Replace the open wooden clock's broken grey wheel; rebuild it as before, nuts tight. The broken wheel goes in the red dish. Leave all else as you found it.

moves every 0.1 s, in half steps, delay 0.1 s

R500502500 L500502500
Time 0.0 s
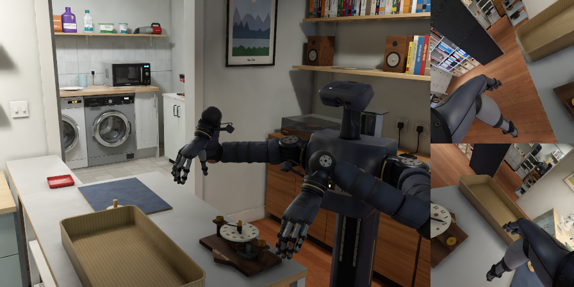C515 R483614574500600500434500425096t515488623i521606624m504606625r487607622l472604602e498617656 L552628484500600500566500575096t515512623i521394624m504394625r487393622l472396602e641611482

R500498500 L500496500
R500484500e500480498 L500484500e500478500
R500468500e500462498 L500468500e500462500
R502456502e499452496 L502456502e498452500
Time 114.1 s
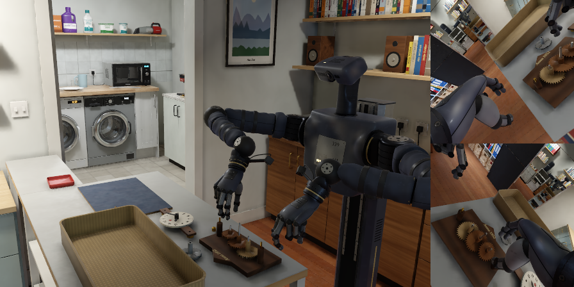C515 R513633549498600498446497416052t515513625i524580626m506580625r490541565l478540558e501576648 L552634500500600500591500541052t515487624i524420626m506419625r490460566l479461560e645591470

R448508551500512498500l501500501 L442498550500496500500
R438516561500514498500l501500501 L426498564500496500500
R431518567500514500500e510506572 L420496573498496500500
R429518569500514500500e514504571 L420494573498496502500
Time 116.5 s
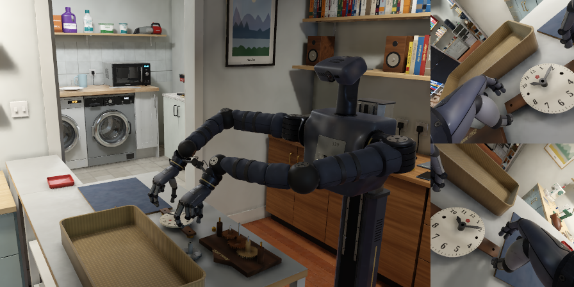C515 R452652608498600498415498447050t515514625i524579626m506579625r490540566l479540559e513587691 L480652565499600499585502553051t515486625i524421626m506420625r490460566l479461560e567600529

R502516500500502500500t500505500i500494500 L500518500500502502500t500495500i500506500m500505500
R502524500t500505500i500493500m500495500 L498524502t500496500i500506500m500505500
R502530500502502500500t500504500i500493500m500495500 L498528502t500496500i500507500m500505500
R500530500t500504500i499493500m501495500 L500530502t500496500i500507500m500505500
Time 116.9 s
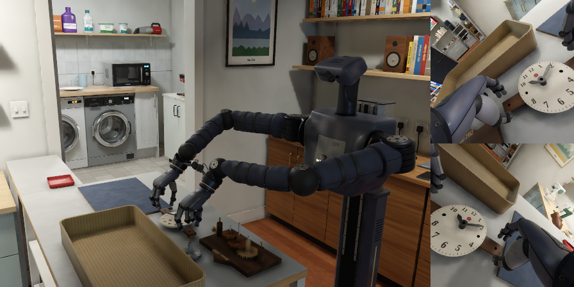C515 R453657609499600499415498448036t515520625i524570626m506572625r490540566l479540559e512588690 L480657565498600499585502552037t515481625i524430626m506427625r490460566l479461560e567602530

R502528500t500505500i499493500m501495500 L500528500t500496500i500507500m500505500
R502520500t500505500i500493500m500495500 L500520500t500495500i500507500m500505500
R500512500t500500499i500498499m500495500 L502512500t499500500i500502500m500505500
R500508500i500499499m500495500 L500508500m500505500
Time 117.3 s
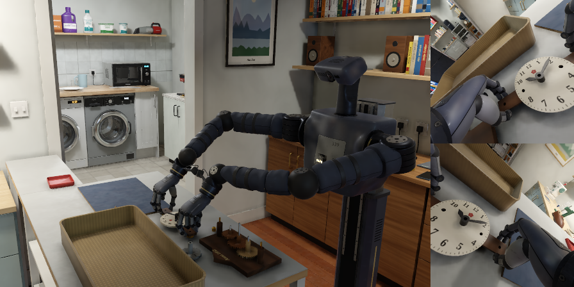C515 R453661608498600499415498448029t515522625i524565626m506566625r490540566l479540559e512589689 L480661565498600499585502552030t515479625i524435626m506434626r490460566l479461560e567604530

Rt500502500i500497499m500501500 Lm500506500
Rt500508499i499494499m500500499r500500499 L500504500500502500500t501494499i499505499m500501499l500500499
Rt501513498i499493498m500498498r500500497l500500498 Lt501488498i499507498m500501498r500500498l500499498
Ri499493499m500496499 Lt501487497m500502498r500500497l501500497
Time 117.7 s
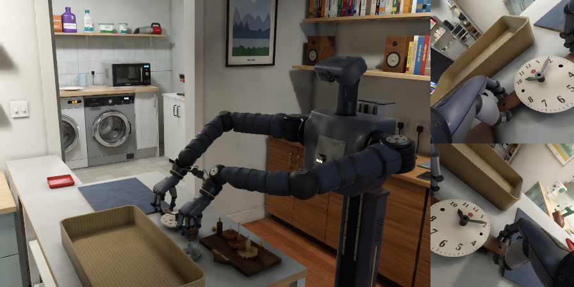C515 R453661608499600499415498448028t515522624i524565626m507566625r490540565l479540558e512589689 L480661565498600499586502552028t515479625i524436626m506435625r490460565l478461559e568605530

Rt501511498r500500497l501500497 Lt501488498r500500497l501499497
Rr500500497 Lt501489498i499507498r500500497
Ri499493498r500500497l501501498 Lr500500497l501499498
R500500500r500500497l500500498 L500496500
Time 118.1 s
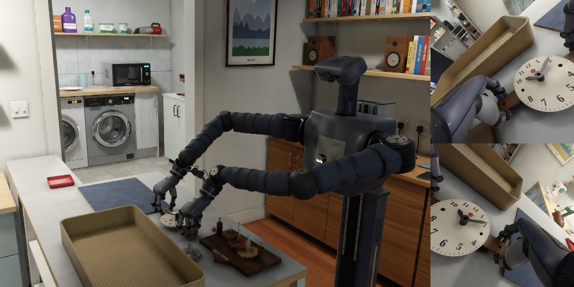C515 R453661608498600499415498448028t515522624i524565626m507565625r490540561l479540555e512589689 L480661565498600499586502552028t515478624i524436626m506435625r490460561l479460556e568605530

R500492500 L500488500r500500497l500500498
R500484500r500501497l500500498e501486504 L500484498
R500482500 L500484500r500499497l500500498
R503474497 L503476497
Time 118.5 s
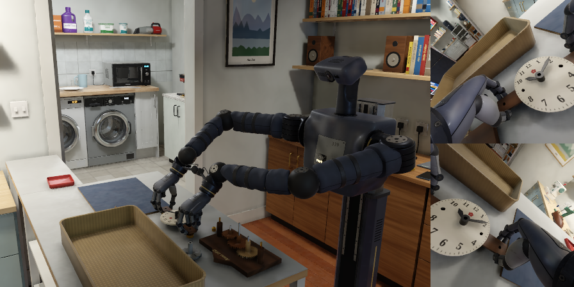C515 R453658608498600499415498448028t515522624i524565626m507565625r490541558l479540553e512588689 L480658565498600499585502552028t515478624i524436626m506435625r490459558l479460553e567603530

R505466497r500501498l500501499 L505464497l500499498
R512452489 L512452489e499464478
R520440481 L523440483498498500500r499499499
R530434471r499501499l500501499 L533436472
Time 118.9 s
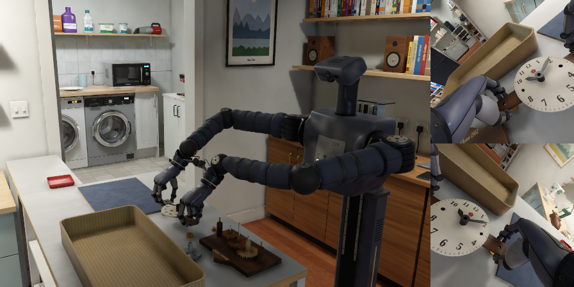C515 R455648606498600499415498448028t515522624i524564626m507565625r490542556l478541552e513585690 L482647563497600498585503552028t515478624i524436626m506435625r490458557l478459552e568597524

R539438465500498500500 L540438467
R546450457 L548450458502498498500
R550464450500496500500e490480482 L557466454r500499499l500499499
R556478447e486480472 L560478450500498500500
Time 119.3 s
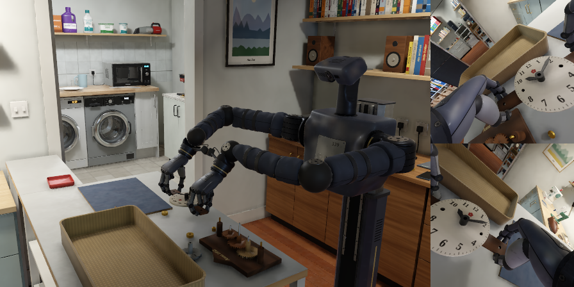C515 R465636597498600499416498446028t515522624i524564626m507565625r490543556l478542551e511582688 L493636554498600499585502553028t515478624i524436626m506435625r490458556l478459551e574592511

R559486444500498500500e485482471 L562484447500496500500
R561488443500496500500e481488463 L564490447e543490437
R561492443e481490459 L564492447500498498500e548488440
R559496444500496500500e481488453 L564494447500496498500e555492443
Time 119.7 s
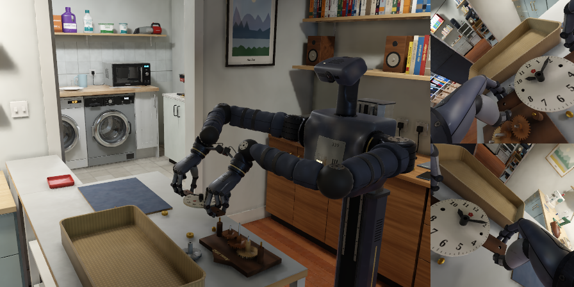C515 R478633585498600499417498445028t515522624i524564626m507565625r490543556l478542551e507579680 L507633542497600498583503555028t515478624i524436626m506435625r490457556l478458551e584591497

R559498444e480488449 L566498448e553496445
R561498443500496498500e481488445 L564500447500498500500e558498446
R561500443e483490440 L564502447500496500500e560498450
R559502444500496500500e486488436 L564502447
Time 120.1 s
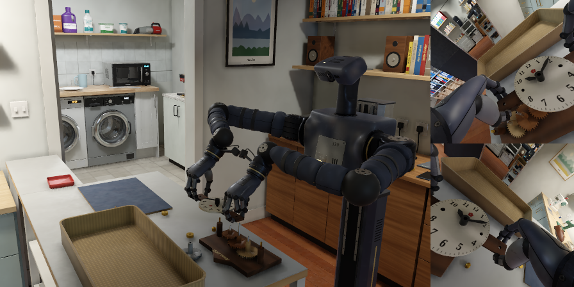C515 R491632572499600499418498443028t515522624i524564626m507565625r490543556l478542551e503577668 L521632530497600499582503558028t515478624i524436626m506435625r490457556l478458551e598591485

R559502444 L564502447500498498500
R556504447500496500500 L561504451500498498500
R551508454 L554508457500496498500
R534516470 L535514472
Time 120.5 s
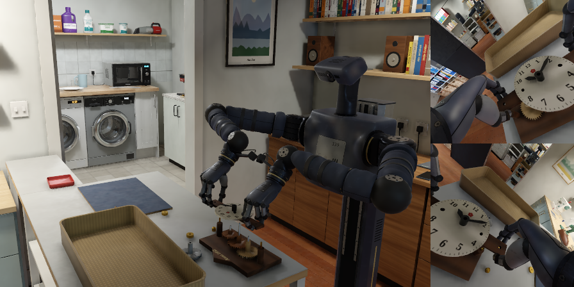C515 R504633560498600499419498441028t515522624i524564626m507565625r490543556l478542551e501576653 L534633519498600498580503559028t515478624i524436626m506435625r490457556l478458551e612592477

R513524487 L514524489
R502522498 L502522500
R498512502 L498512502
hold
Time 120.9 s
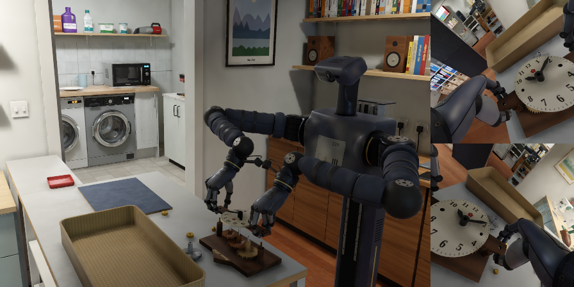C515 R505636559498600499419498441028t515522624i524564626m507565625r490543556l478542551e501578651 L536636518498600498580502560028t515478624i524436626m506435625r490457556l478458551e615594476

hold
R502502500
L500502498
R500504500 L498504498500502500500
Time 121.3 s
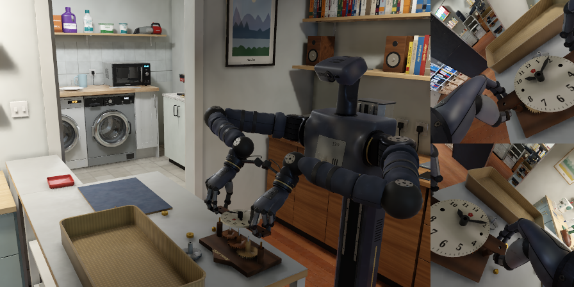C515 R505637559498600499419498441028t515522624i524564626m507565625r490543556l478542551e501578651 L536636518498600498580502560028t515478624i524436626m506435625r490457556l478458551e615594476

R500506500500502500500 L498506498
R502508502 L498508498500502500500
R502508502 L500508498
R500506500 L500506500
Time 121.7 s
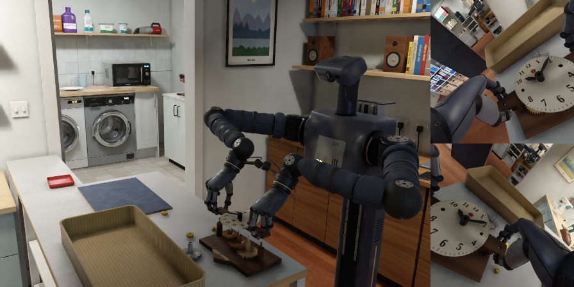C515 R506638559498600499419498442028t515522624i524564626m507565625r490543556l478542551e500579650 L536638517498600498581502559028t515478624i524436626m506435625r490457556l478458551e615594476

R500504500
R500504500 L500504500
Rm499496498
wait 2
R500496500 L502496500
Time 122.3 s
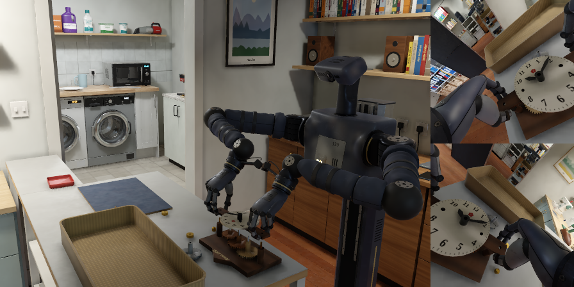C515 R505638559498600499419498441028t515522624i524564626m506565625r490543556l478542551e500579650 L536638517498600498581502559028t515478624i524436626m506435625r490457556l478458551e615594476

R500488500 L502488500
L500490500
hold
hold
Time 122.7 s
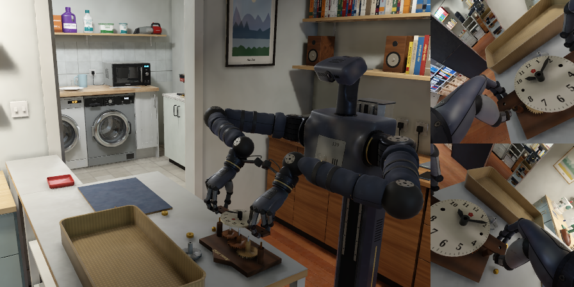C515 R505636559498600499419498441028t515522624i524564626m506565625r490543556l478542551e500578651 L536636517498600498581502559028t515478624i524436626m506435625r490457556l478458551e615594476

L500504500
R500504500 L500506500
R500508500 L500506500
R500510502 L500508500e502490498
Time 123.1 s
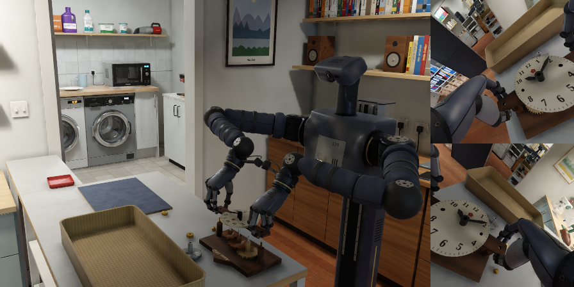C515 R505637559498600499419498441028t515522624i524564626m506565625r490543556l478542551e500579650 L536637517498600498581502559028t515478624i524436626m506435625r490457556l478458551e615594476

R500508502e502492498 L500508502e502494498
R500506500 L500506500e500498500
R500504500 L500506500
hold
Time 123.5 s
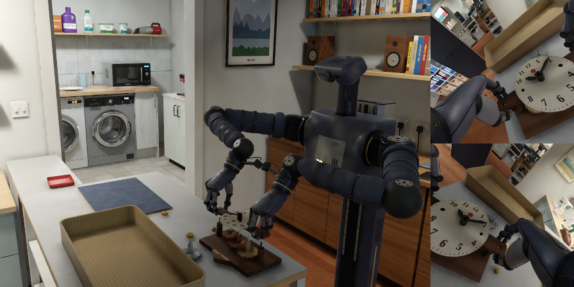C515 R505638559498600499419498441028t515522624i524564626m506565625r490543556l478542551e501578650 L536638517498600498581502559028t515478624i524436626m506435625r490457556l478458551e615594476

R500504500
hold
hold
hold
R500508500 L500510500
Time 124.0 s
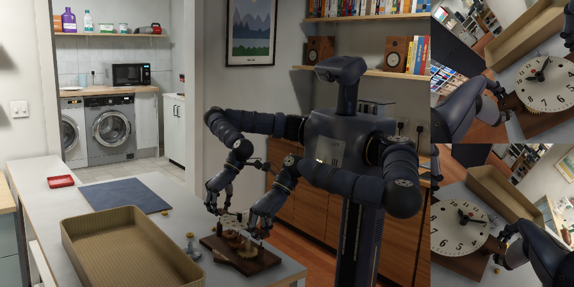C515 R505638559498600499419498441028t515522624i524564626m506565625r490543556l478542551e500578650 L536638518498600498581502559028t515478624i524436626m506435625r490457556l478458551e615594476

R500514500 L500516500
R500518500 L500518500
R500518500 L500518500
R500518502 L500518500
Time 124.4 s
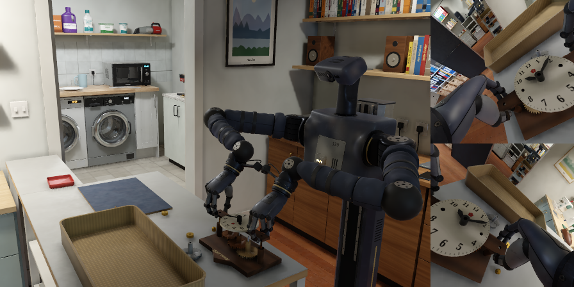C515 R505641559498600499419498441028t515522624i524564626m506565625r490543556l478542551e500580650 L536641517498600498581502559028t515478624i524436626m506435625r490457556l478458551e615595476

R500516502 L500516502
R500510500
L502504500
R502502500
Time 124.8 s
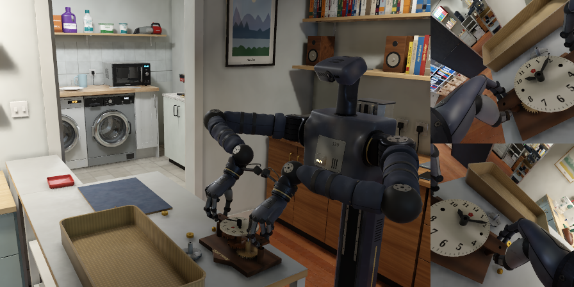C515 R505643559498600499419498441028t515522624i524564626m506565625r490543556l478542551e500581650 L536643518498600498581502559028t515478624i524436626m506435625r490457556l478458551e615597476

hold
L500502500
R500508500 L500508500
R500514500 L500512500
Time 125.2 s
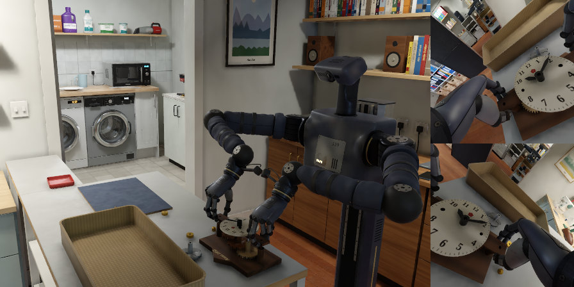C515 R505644559498600499419498441028t515522624i524564626m506565625r490543556l478542551e500582650 L536644518498600498581502559028t515478624i524436626m506435625r490457556l478458551e615597476

R500516500 L500514500
R500514502 L500516500
R500514502 L500516500
R500514500 L500514500
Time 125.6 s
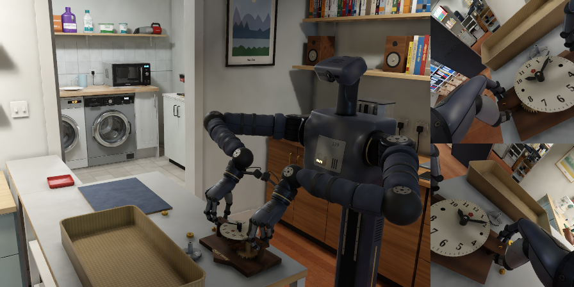C515 R505647559498600499419498441028t515522624i524564626m506565625r490543556l478542551e500583650 L536647517498600498581502559028t515478624i524436626m506435625r490457556l478458551e616598476

R500510500
hold
L500502502
hold
hold
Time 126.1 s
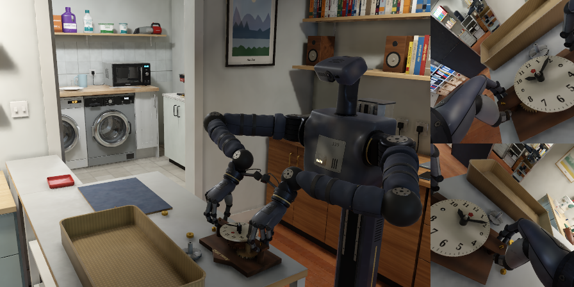C515 R505648559498600499419498441028t515522624i524564626m506565625r490543556l478542551e500584649 L536648518498600498581502559028t515478624i524436626m506435625r490457556l478458551e615599476

hold
R500504500500502500500t500505499i499497499m500498499 L500502500500502500500t501495499i500504499m500501500
Rt500499500i500499500m500499500 Lt499500500i500501500m500501500
Rt500499500i500502500m500502500 Lt500501500i500498500m500498500
R500500502t500498500i500503500m500503500 L500500500t500502500i500497500m500497500
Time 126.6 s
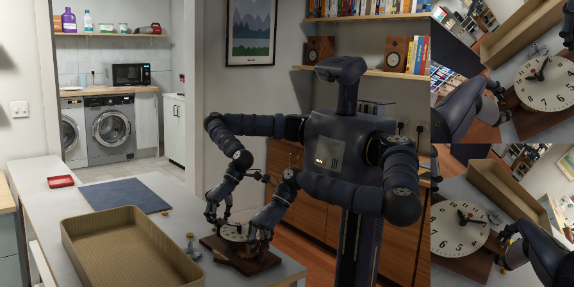C515 R505648559498600499418498442030t515520624i524565626m506566625r490543556l478542551e500584649 L536648518498600498581502558030t515480625i524435626m506434625r490457556l478458551e616599476

R500490502t500497500i500504500m500504500 L500488500t500503500i500496500m500496500
R500476500t500494500i500511500m500508501r500499502l500499501 L500474500t500507500i500489500m500491500r500501502l500501501
R502464500t500497500r501497503l500500503e502470502 L502466500t500504500r501503503l501503503
R500460502t501500500i500506499m500505500r500498506l500499503 L498462502t500499500i500494499r500502506l500501504
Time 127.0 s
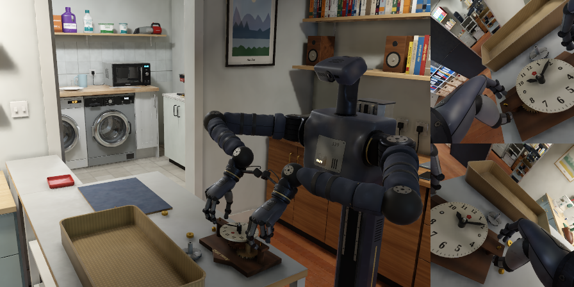C515 R505643559498600499418498442044t515516624i524575626m506574625r490541558l478541552e500581650 L536643518498600498582502558045t515485624i524424626m506426625r490459557l478459552e616597476

R488466511i500501499r500499504l501498506 L485460514t500498500i500499499r500501504l501502504e475472508
R473476525t500501500r500500503 L467460528t500498500r500500503l501501505e456472516
R451496546m500501500r500500502l500500503 L445468547500502500500r500500502e435476529
R434516564500502500500r500500502l500500502 L426476564r500500502l500499503
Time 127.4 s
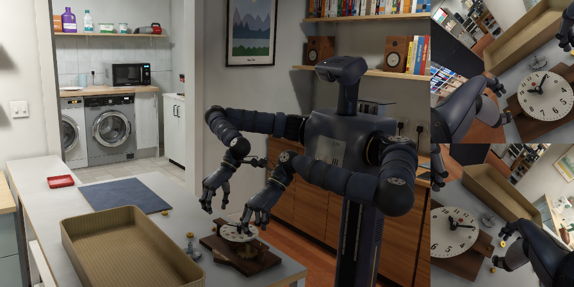C515 R499637564498600499418498442044t515517624i524576625m506576625r490540563l478540558e501578658 L529634523498600499582502557044t515483624i524424625m506424625r490460562l479461558e606592480

R427526570r500500502 L418486572500502500500r500500502l500500502
R427528568502502498500r500500502 L418496572502502500500r500500502
R429528567502504498500r500500502e519508565 L419506569502504500500r500500502e421492567
R431530567500504500500e521504557 L421514567
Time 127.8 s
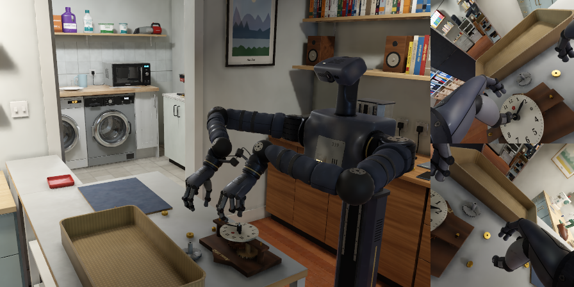C515 R483643580500600500417499444044t515517624i524576625m506576625r490540565l478539559e505582674 L510632539499600500583501556044t515483624i524424625m506424625r490460565l479461560e587591494

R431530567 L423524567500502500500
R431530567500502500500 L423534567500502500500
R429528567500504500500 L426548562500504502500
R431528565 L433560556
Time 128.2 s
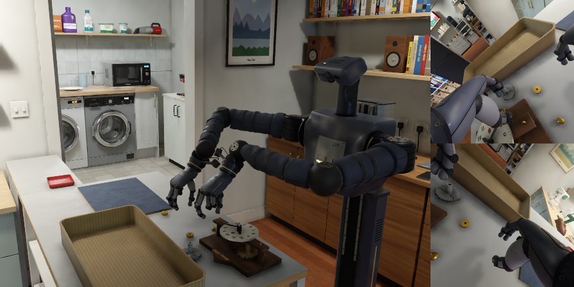C515 R468649595500600499416499446044t515517624i524576625m506576625r490540566l478539559e509585685 L493639554500600500584500554044t515483624i524424625m506424625r490460566l479461560e574594511

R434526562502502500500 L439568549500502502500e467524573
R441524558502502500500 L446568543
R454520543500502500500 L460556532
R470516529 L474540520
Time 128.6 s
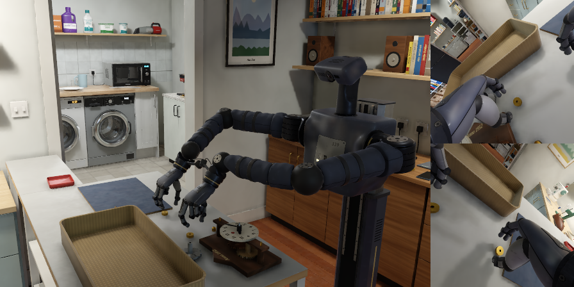C515 R455654607500600500415500447044t515517624i524576625m506576625r490540566l478539559e512586689 L482652564500600500585500553044t515483624i524424625m506424625r490460566l479461560e567600527

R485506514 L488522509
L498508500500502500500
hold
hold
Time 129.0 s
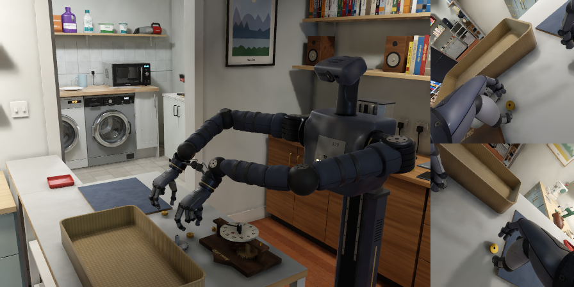C515 R453655609500600500415500447044t515517624i524576625m506576625r490540566l478539559e512587690 L480655565500600500585500553044t515483624i524424625m506424625r490460566l479461560e567601530

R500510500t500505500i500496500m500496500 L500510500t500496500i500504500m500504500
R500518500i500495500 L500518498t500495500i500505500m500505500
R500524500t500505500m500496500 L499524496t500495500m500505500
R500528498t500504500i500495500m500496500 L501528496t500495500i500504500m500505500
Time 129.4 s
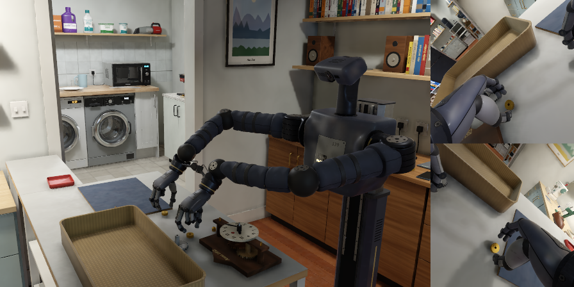C515 R453658609500600500415500447035t515522624i524572625m506572625r490540566l478539559e512588689 L480658564500600500585500553035t515478625i524428625m506429625r490460566l479461560e567603530

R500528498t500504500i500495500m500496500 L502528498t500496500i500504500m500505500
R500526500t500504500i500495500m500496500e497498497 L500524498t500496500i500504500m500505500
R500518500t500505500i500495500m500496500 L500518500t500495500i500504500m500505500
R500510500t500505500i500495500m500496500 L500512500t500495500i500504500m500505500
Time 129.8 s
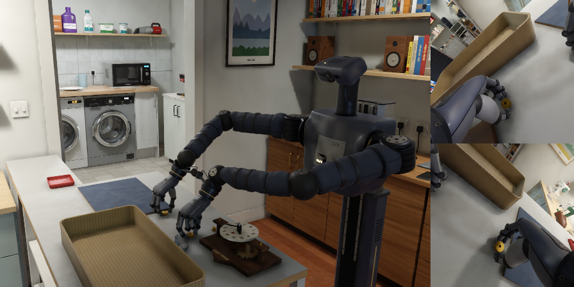C515 R452663609500600500415500447025t515527625i524566625m506567625r490540566l478539559e511588688 L480663564500600500585500553024t515473625i524433625m506435625r490460566l479461560e568606530

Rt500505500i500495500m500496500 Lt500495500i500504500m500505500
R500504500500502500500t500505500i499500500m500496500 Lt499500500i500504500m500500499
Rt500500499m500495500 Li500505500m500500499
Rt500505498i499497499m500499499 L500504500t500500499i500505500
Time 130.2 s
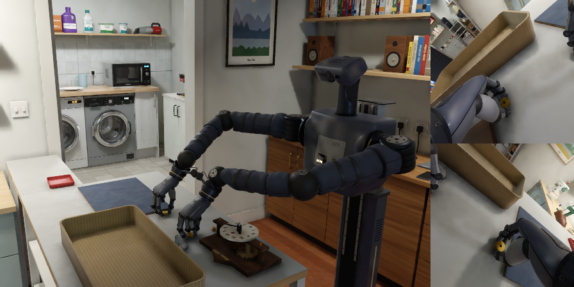C515 R452663609500600500415500448020t515528625i523564625m506564626r490540566l478539559e511589687 L480663564500600500585500553021t515473625i524437625m506436625r490460566l479461560e568606531

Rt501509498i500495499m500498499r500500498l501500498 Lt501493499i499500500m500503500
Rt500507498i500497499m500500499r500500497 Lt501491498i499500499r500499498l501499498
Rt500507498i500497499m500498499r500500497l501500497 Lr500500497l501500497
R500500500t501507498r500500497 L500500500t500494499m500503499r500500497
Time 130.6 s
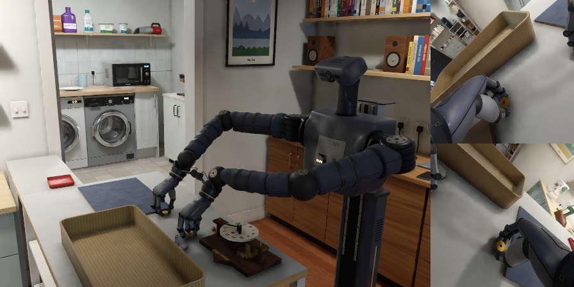C515 R452663609500600500415500448019t515530624i524563625m506564625r490540563l479540557e511589687 L480663564500600500585500553019t515471624i524437625m506436626r490459564l479461558e568606531

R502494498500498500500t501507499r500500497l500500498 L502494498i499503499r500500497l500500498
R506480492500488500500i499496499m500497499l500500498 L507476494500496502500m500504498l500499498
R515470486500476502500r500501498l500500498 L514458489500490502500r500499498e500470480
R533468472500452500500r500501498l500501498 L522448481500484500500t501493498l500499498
